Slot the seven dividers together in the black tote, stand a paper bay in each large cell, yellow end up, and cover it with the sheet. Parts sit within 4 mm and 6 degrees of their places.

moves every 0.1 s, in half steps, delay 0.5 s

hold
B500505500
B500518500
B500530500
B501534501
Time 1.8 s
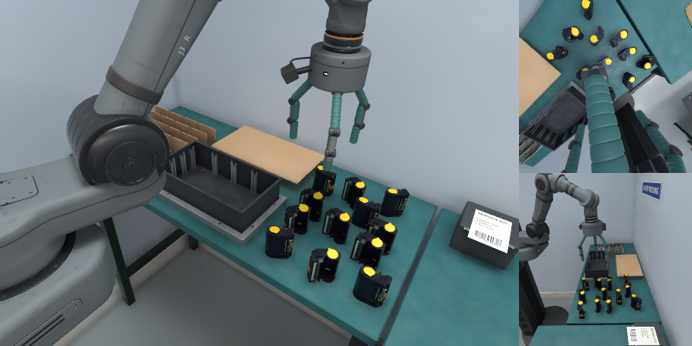C536 R533587396501600500582499443128e486495366

B501526501
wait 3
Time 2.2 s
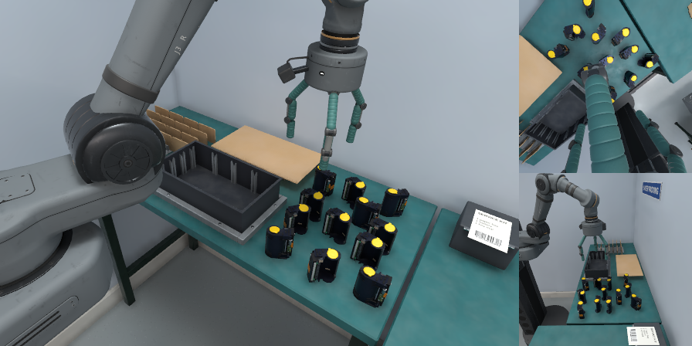C536 R526587400500600500582500443128e480495369

hold
hold
hold
hold
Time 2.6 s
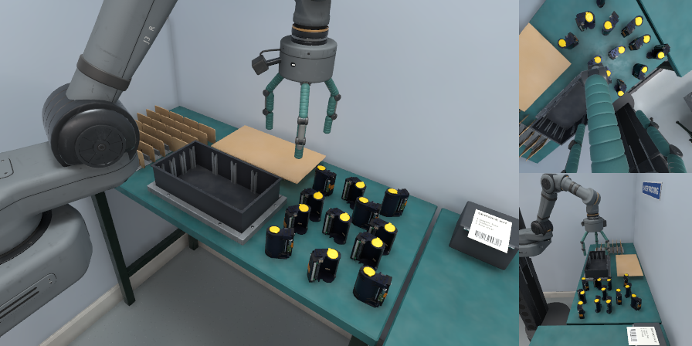C536 R522587404501600500582499443128e474495374

hold
hold
R488508518502498501460
R474516538502494501460
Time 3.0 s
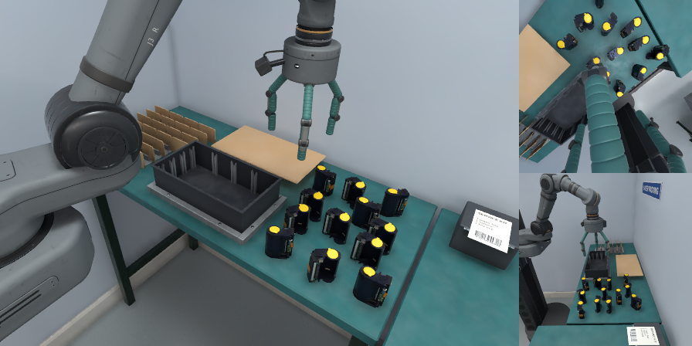C536 R522587404501600500582499443128e475495373

R460526562503490502460
R448532581505488503460
R443534587506488502460
R445534586506488502460
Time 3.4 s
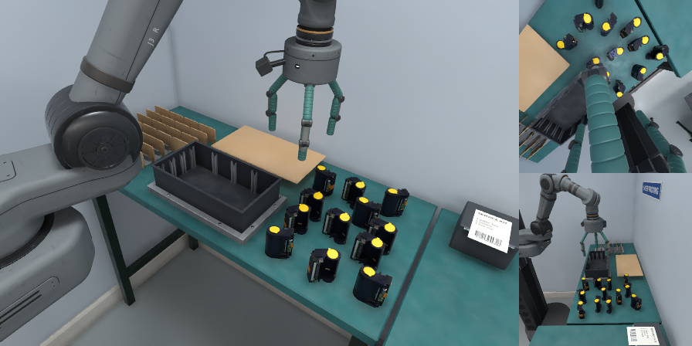C536 R521587405500600501582500443128e475495374

R445534586506488502460
R446534587506486502460
R445534588507486500460
R443536587509488501460
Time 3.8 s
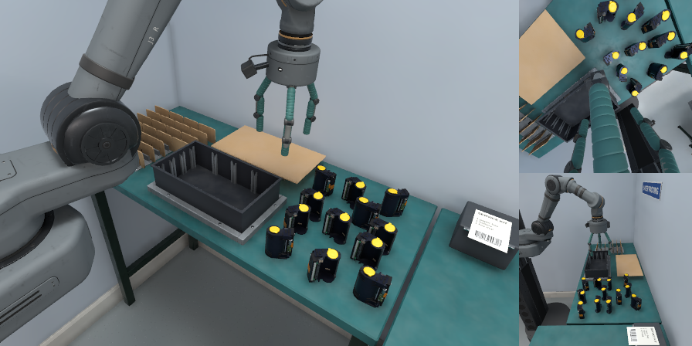C536 R510595423498600504587503451095e472498383

R445534586508488503465
R446534584508488503500
R446534587509486501500
R446534587507486500500
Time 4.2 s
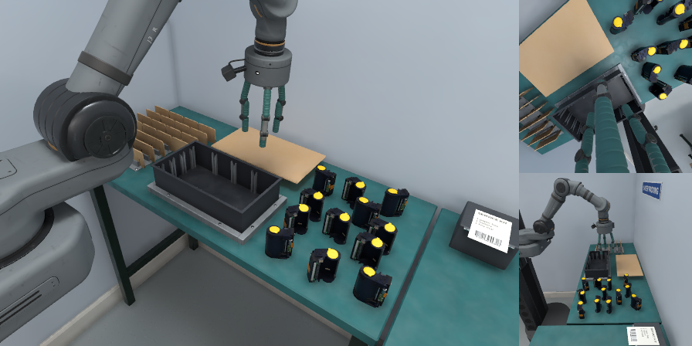C536 R499602440497600507591506460063e468502394

R443534587507488500500
R443536587509488501500
R446536587509488501500
R446534587509488501500
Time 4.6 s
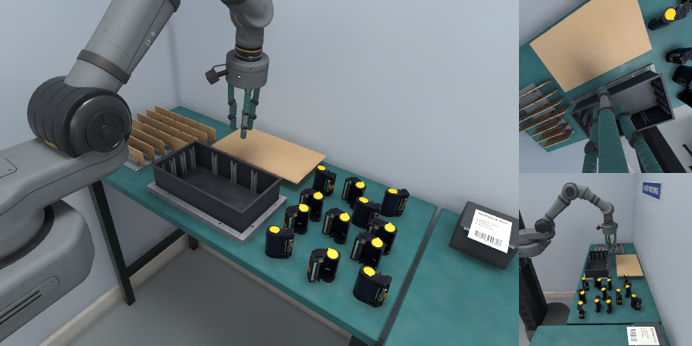C536 R486610461494599512595509470029e464509406

R446534587510488500500
R446534587510486500500
R448534583508488498500
R454530575507490500500
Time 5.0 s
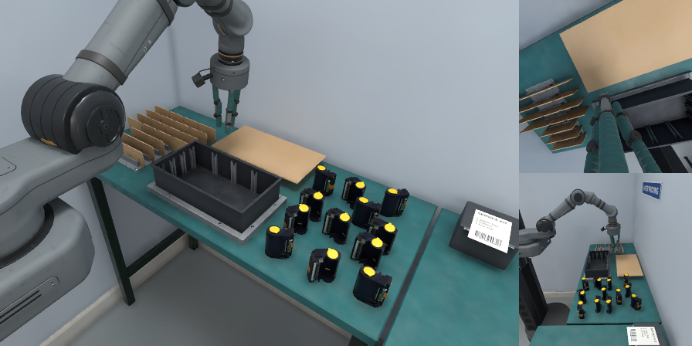C536 R475617477492599515597511478029e458519418

R466522557507492500500
R480514540506494499500
R491506520
R498502506502500501500
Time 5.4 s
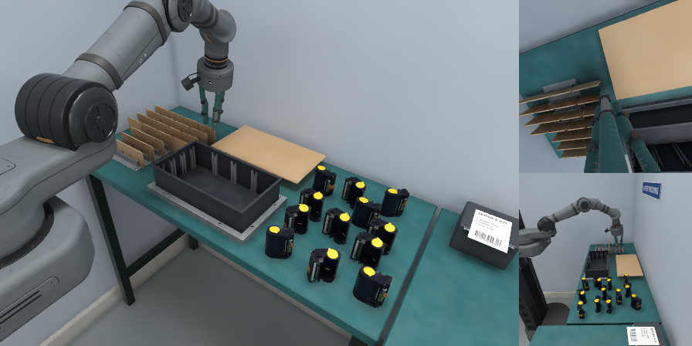C536 R461625498490598520599512489028e451534429

hold
hold
R502500501
hold
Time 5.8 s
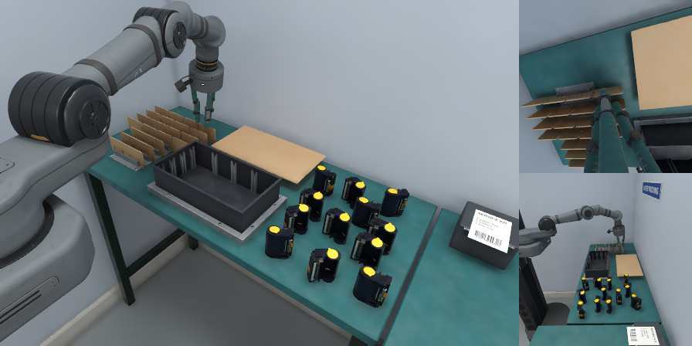C536 R457628504490597521599512493028e447545433

hold
hold
R503512502501500498500
R505526503
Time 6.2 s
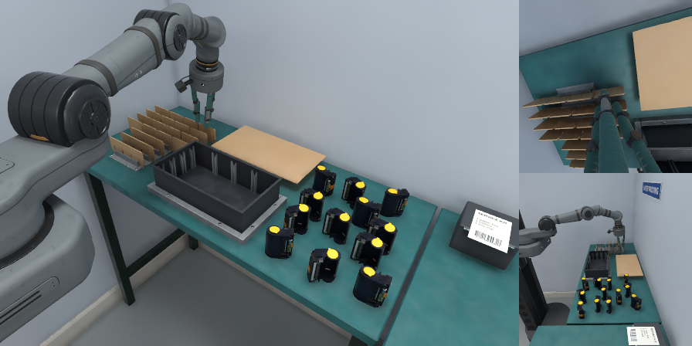C536 R457628505489597522599513493029e448546433

R503530502501498498500
R502524504
R500514500
hold
R500500500
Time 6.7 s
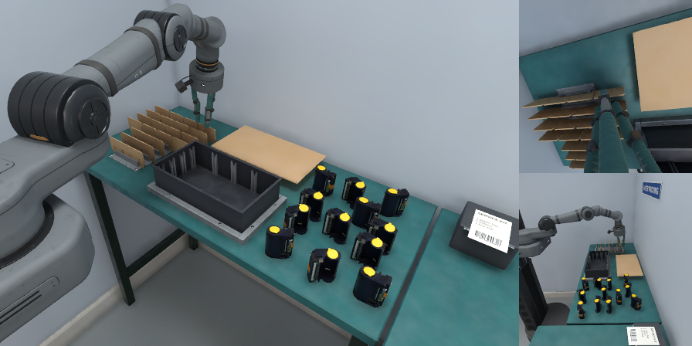C536 R458630505490597522599512493028e448548434

R500500500500502500472
hold
hold
hold
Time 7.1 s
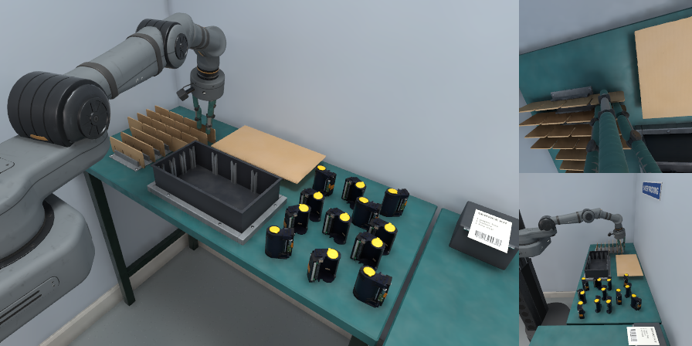C536 R458634505490597523599512494028e448549434

hold
hold
hold
hold
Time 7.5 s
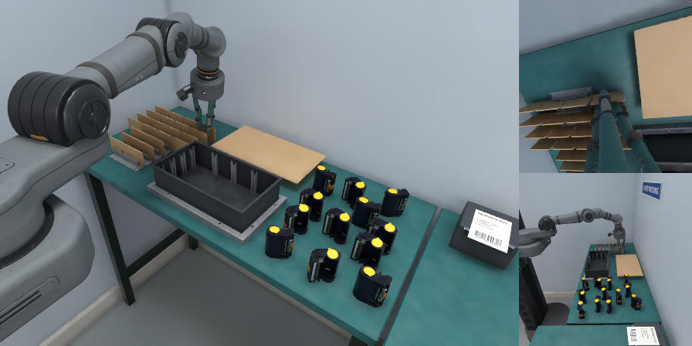C536 R458634505490597523599512493016e448549434

hold
hold
R504478505
R505456503
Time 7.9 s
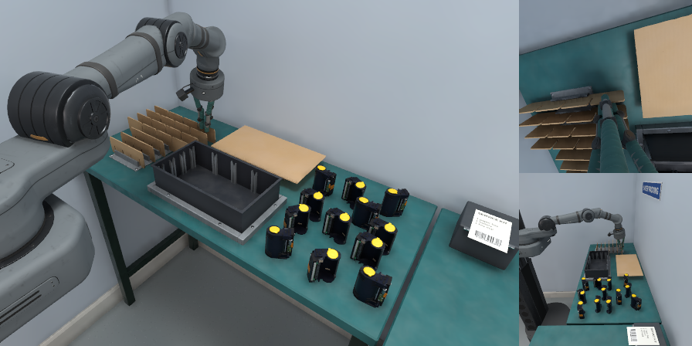C536 R458634505490597522599512493008e448549434

R510428492
R518418476502500501500
R526428447
R534448424497500505500
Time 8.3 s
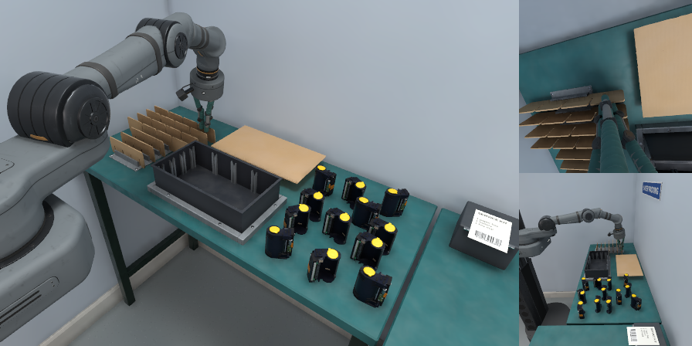C536 R458633505490597521599512493007e448549434

R539464410
R542474405497500505500
R543484404496498507500
R543488404494498506500
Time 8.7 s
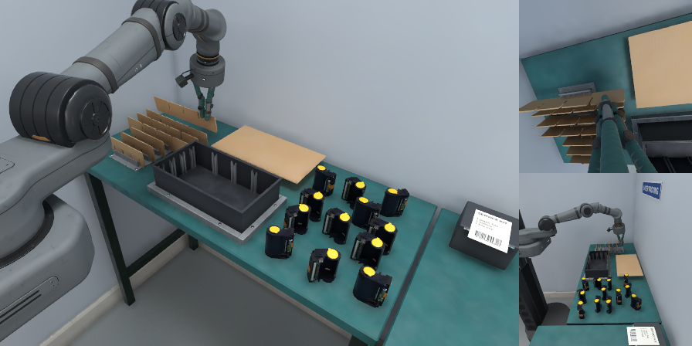C536 R461617500490597523599512493007e450532429

R543492404494500506500
R542494405
R545496405497500505500
R545496405496500507500
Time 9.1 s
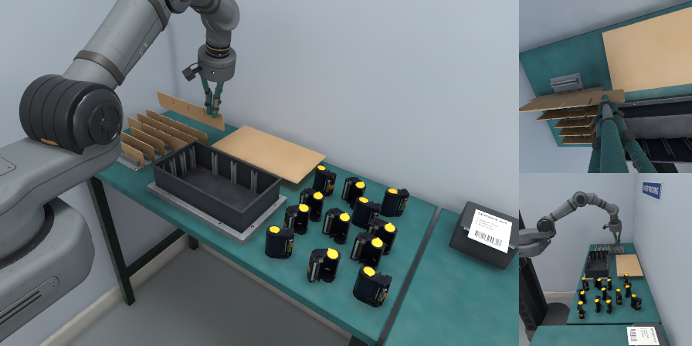C536 R470611480487597522599515493007e458515415

R545496405
R545498405495500504500
R544498407495498504500
R544498407497498505500
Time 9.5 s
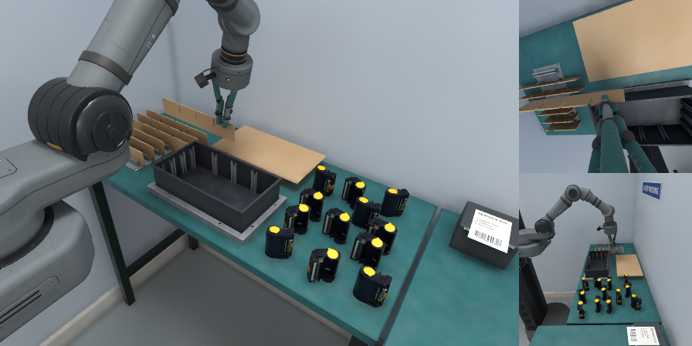C536 R478610462485597520598517493007e465507403

R543500411497500505500
R538502419
R528506441498500503500
R517508464
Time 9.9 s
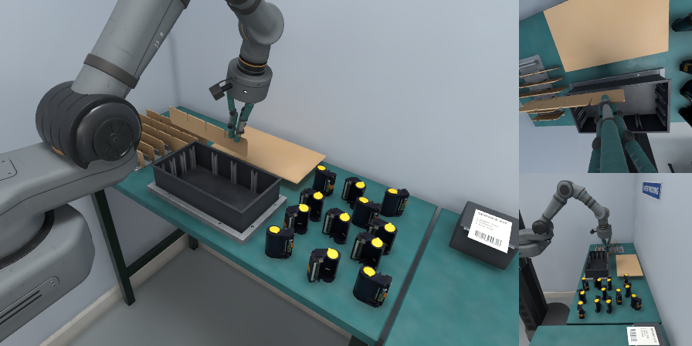C536 R489609439481597518598520493007e473503390

R508506484
hold
R500500500498500499500
R499500502
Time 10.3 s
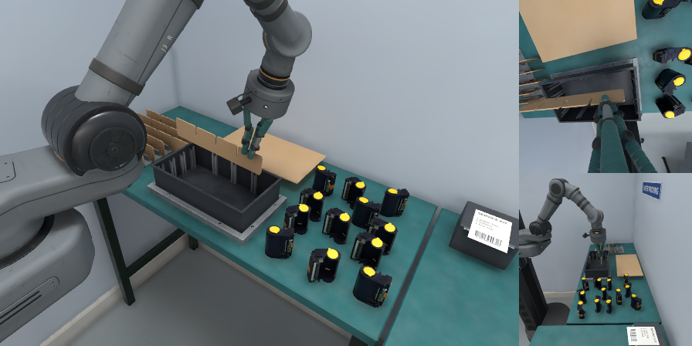C536 R497609422478596517597523493007e479501380

hold
hold
hold
R499502497498500496500
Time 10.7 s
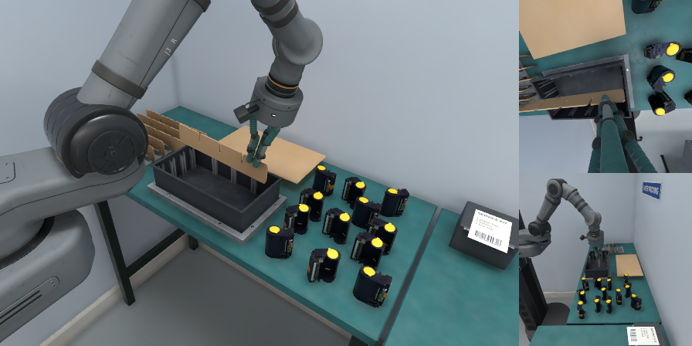C536 R498610420478596516597523493007e480501379

R498508496497500493500
R498520496
R499532497498500496500
R501534498
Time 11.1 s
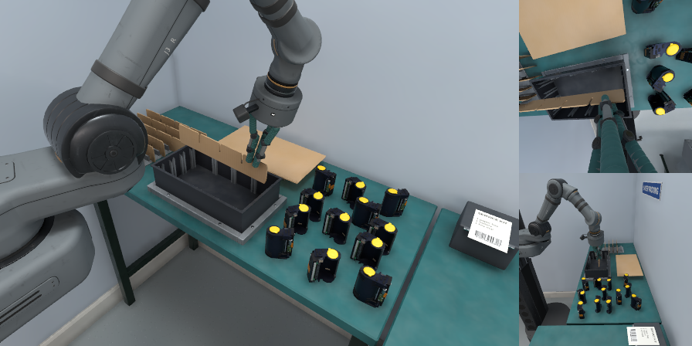C536 R498610420479596516597523492007e480501380

R500530500
R500526500
R500522500
R500512500
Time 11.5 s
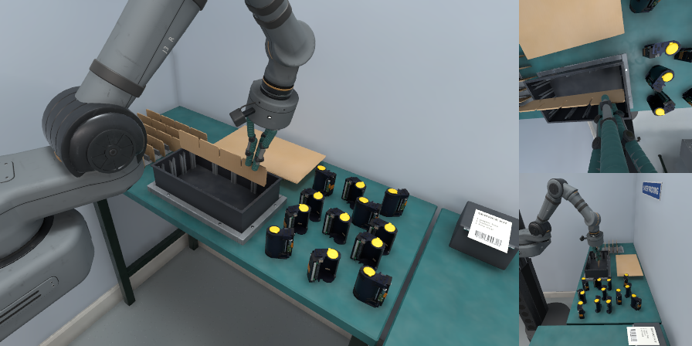C536 R498614419482597514598520492007e480502381

hold
hold
R500516500
R500536500
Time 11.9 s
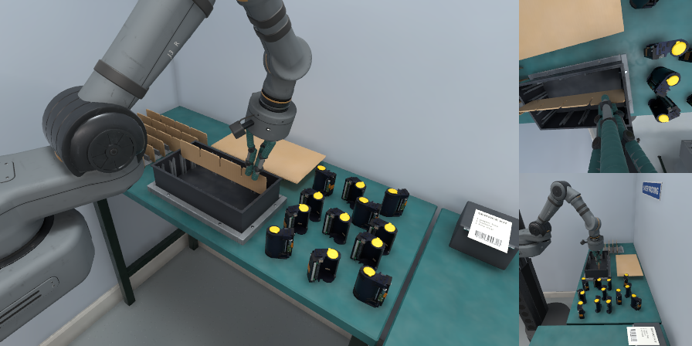C536 R498620419482597514598519492007e482505383

R500550500
R500552500
R498544499
R500532500
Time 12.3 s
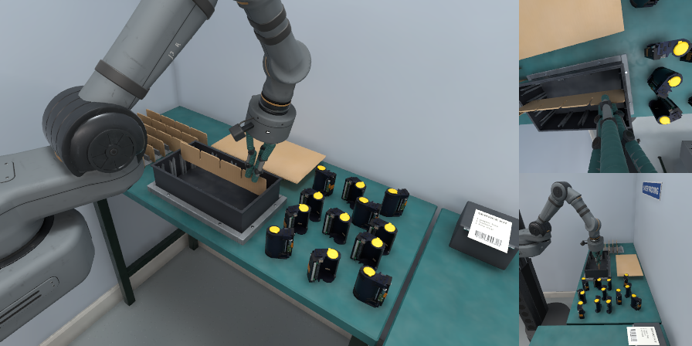C536 R498622419482597514598519492007e483506384

R500516500
R500506500
hold
hold
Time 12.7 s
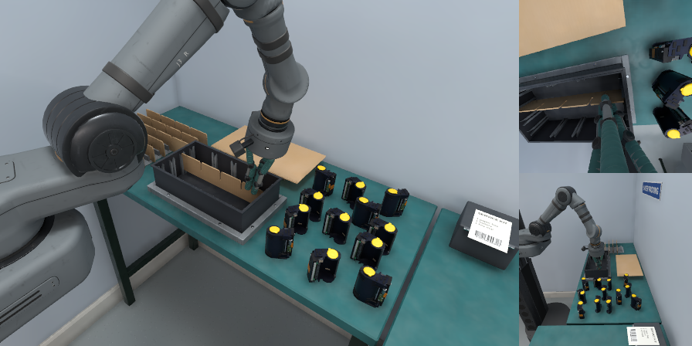C536 R498632419482597514598519492007e487512388

R500502500500500500510
R500502500500500500507
hold
hold
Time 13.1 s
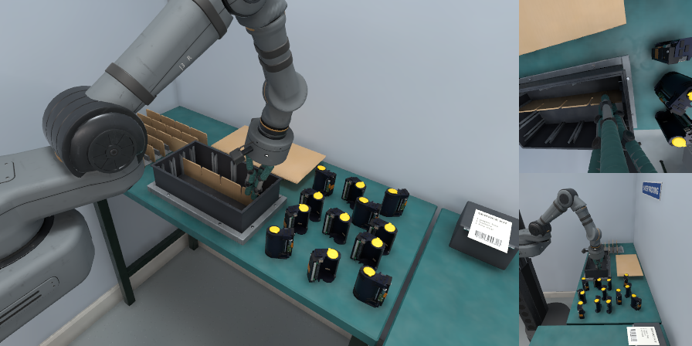C536 R498634419482597514598519492007e488513388

R500488500
R500470500
R498454503
R494448508
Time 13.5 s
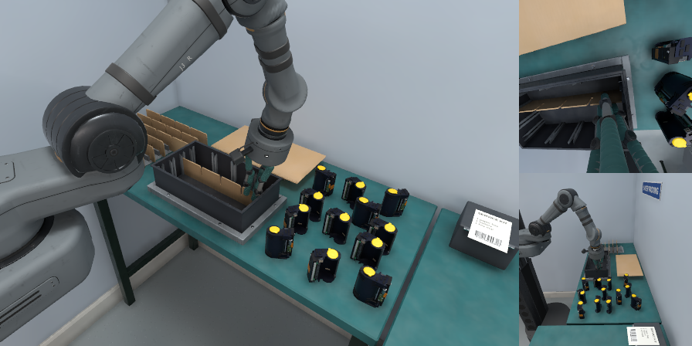C536 R498635419482597514598519492014e488513388

R484454528
R466466557
R453478580497500501514
R450488589
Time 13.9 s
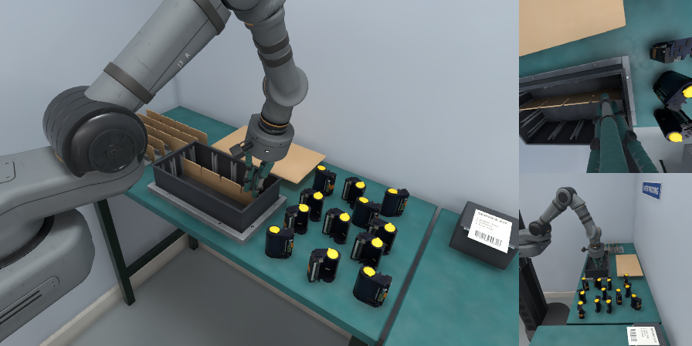C536 R498629419482597514598519492014e485510386

R448496588500500500500
R449500586
R449502586
R448504588
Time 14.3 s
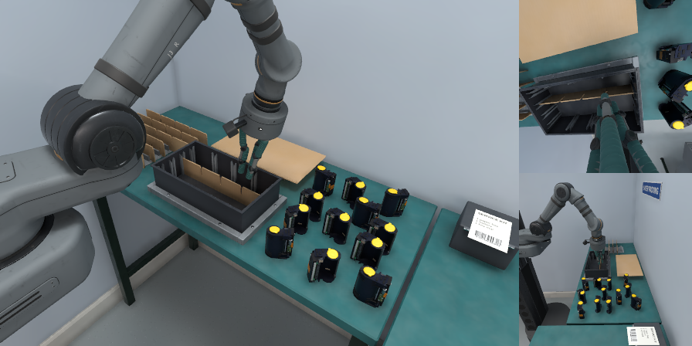C536 R490620432482597513598519492018e478506391

R448506588
R450506589501500498500
R451506587
R449508586500500500500
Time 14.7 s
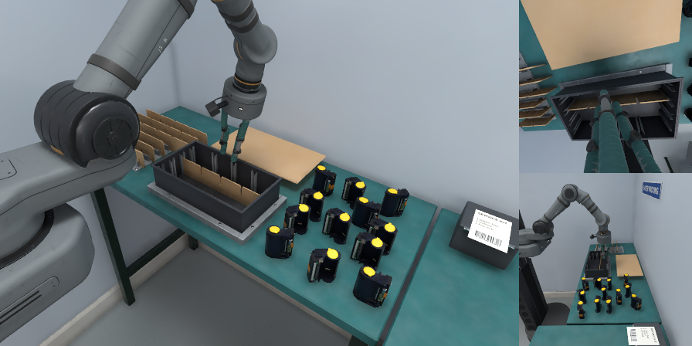C536 R481620449482597513598519492028e469510403

R449510586
R450510589
R452512586
R453514580
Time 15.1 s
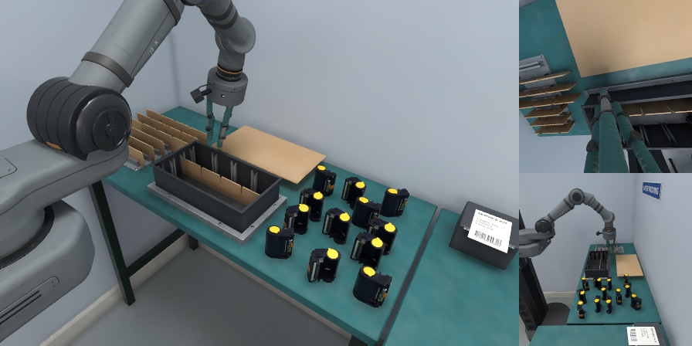C536 R469621468483598513598519492028e461517415

R464514565
R477516545
R492512523
R498506511
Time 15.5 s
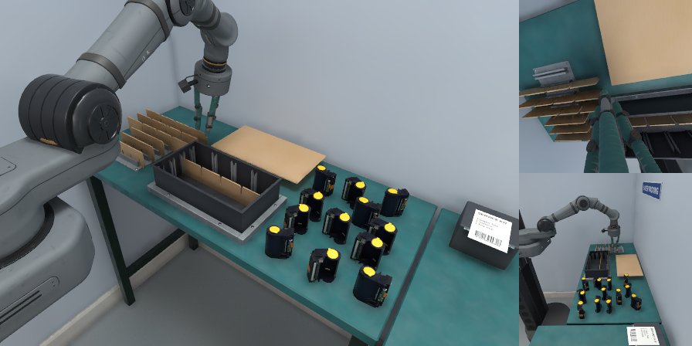C536 R458624487482598512598519492028e453530427

R501500503501500498500
hold
hold
hold
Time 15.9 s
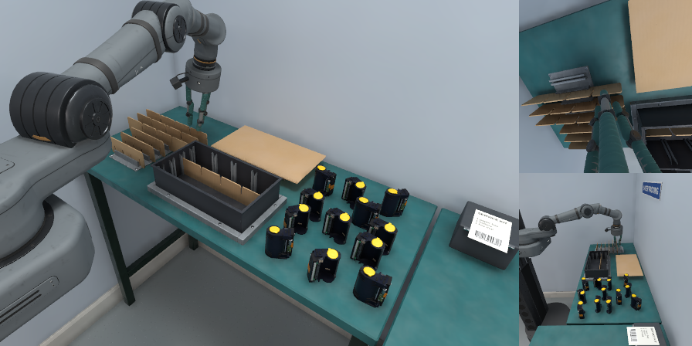C536 R452627497482598512598519492028e448542433

hold
hold
R501514503
R501528503502500501500
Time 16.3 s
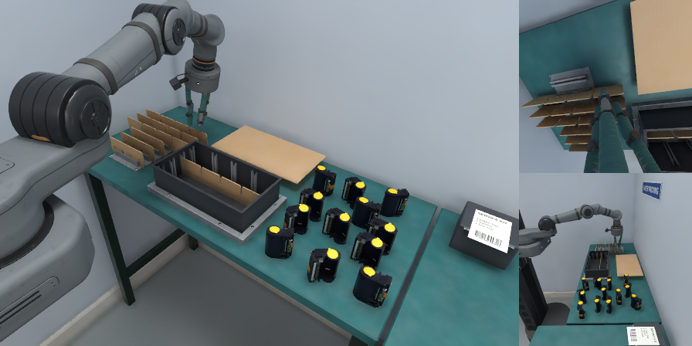C536 R452627497483598513598518492028e448542433

R502534501
R503526499
R500514500
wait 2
R500500500500500500472
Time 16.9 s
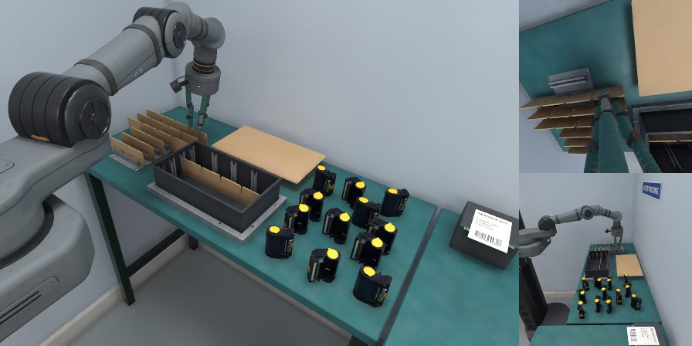C536 R453632497483598513598519492028e448545433

hold
hold
hold
hold
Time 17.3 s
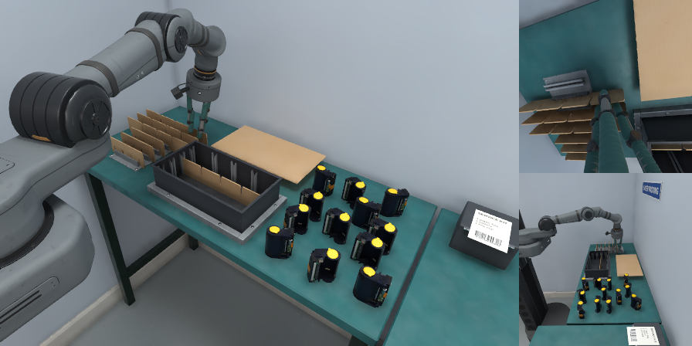C536 R453634497483598514598519492028e448546433

hold
hold
hold
hold
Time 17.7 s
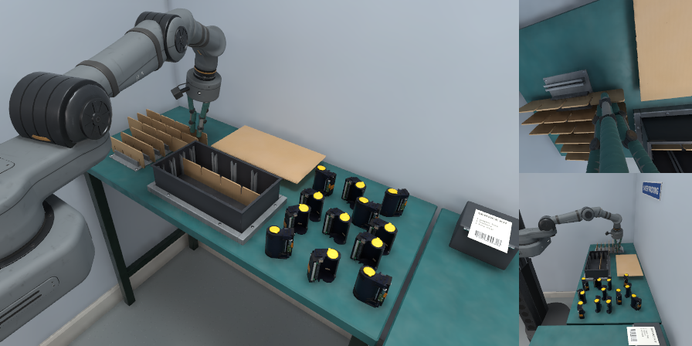C536 R453634497482598513598519492009e448546433

hold
R502480501
R501456498
R506432487
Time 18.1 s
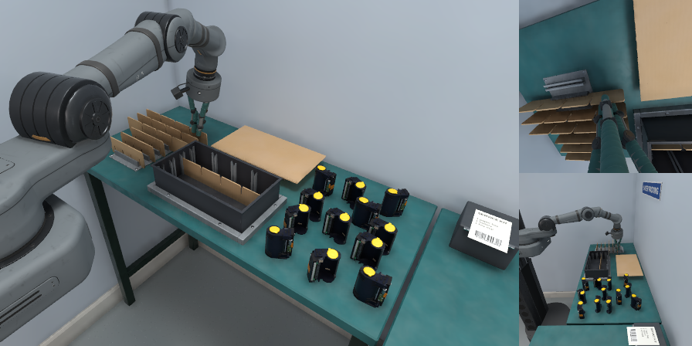C536 R453634497483598513598519492008e448546433

R512422475
R523430448
R534448424
R542464410
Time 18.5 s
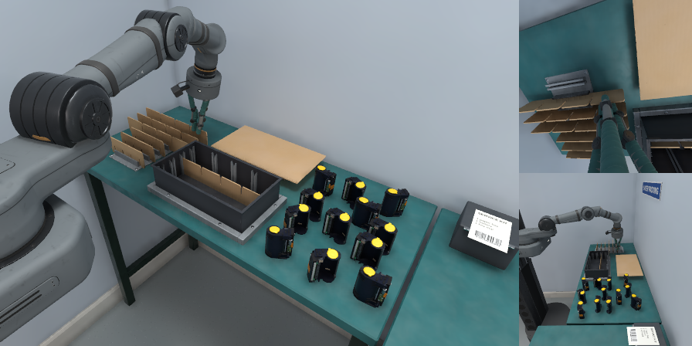C536 R453628497483598514598519492007e448543433

R544474407
R542484405
R542488405
R543492404
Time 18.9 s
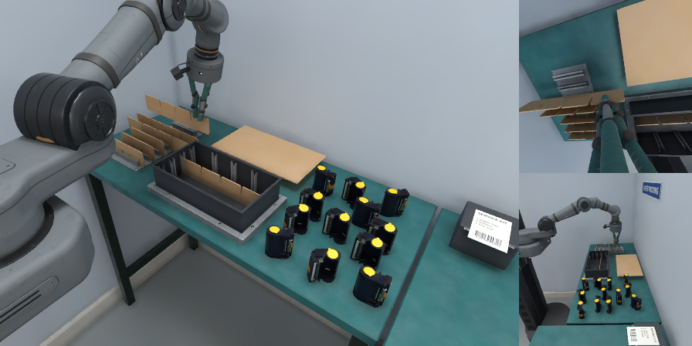C536 R459614485483597514598518492007e452524424

R543494404
R545496405
R544496407
R544496407
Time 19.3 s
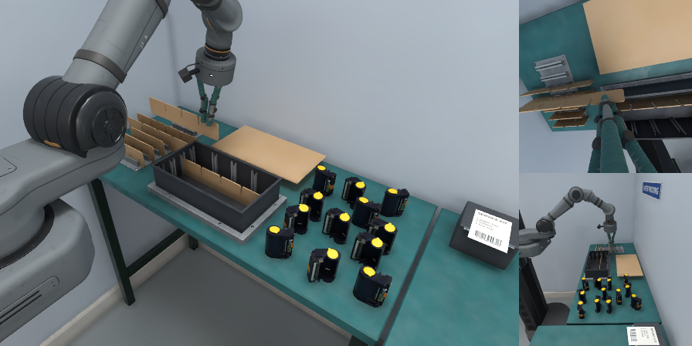C536 R467611467483597514598518492007e458510410

R545498405
R543498404
R544498407498500499500
R541500412
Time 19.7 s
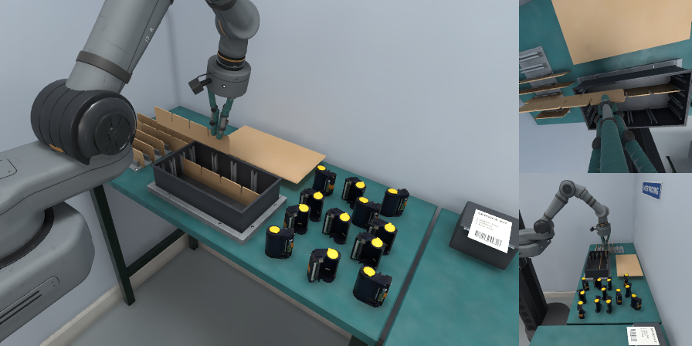C536 R476610446483597514598519492007e464502397

R537504421
R528508441
R517508464
R507506483
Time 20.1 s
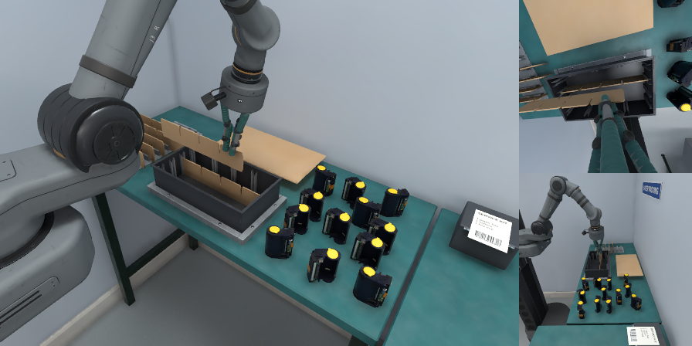C536 R487609423483598514598518492007e470497383

hold
R500500500
hold
hold
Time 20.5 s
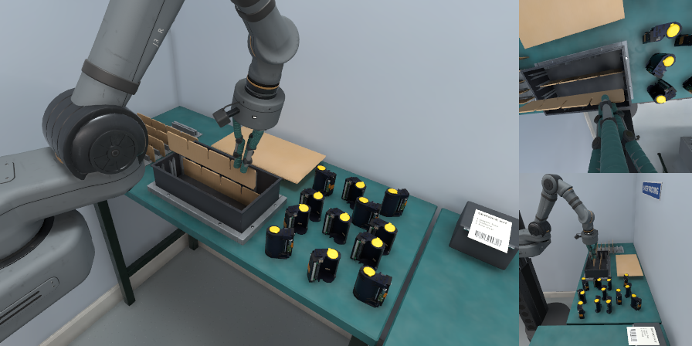C536 R492611411483598514598518492007e474496375

hold
hold
R501514498
R502528497501500503500
R501534498
